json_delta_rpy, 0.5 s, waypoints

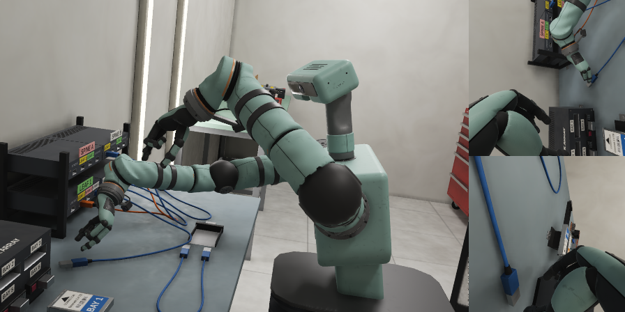R 639 202 56, 57 42 -71, -60 80 0, 26, tips 13 12 104, 13 66 105, 5 36 62. L 447 345 314, 28 41 -87, -82 57 0, 26, tips 13 -13 104, 13 -66 106, 5 -37 63. Base. Camera 204 1256 561, 10 -97 -23, -98 -13 11

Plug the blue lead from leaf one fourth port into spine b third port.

{"right": {"position": {"x": -1.8, "y": -1.2, "z": -43.3}, "rotation": {"roll": -0.1, "pitch": 0.1, "yaw": 0.5}, "grip": 0.20, "thumb": {"thumb_x": 0.1, "thumb_y": 9.0, "thumb_z": 0.1}, "index": {"index_x": 0.0, "index_y": -9.1, "index_z": 0.0}, "middle": {"middle_x": 0.0, "middle_y": -0.1, "middle_z": -0.3}}, "left": {"position": {"x": -0.1, "y": 0.1, "z": 0.0}, "thumb": {"thumb_x": 0.1, "thumb_y": 0.1, "thumb_z": 0.0}, "index": {"index_x": -0.1, "index_y": 0.4, "index_z": -0.1}, "middle": {"middle_x": 0.0, "middle_y": -0.1, "middle_z": -0.4}}}
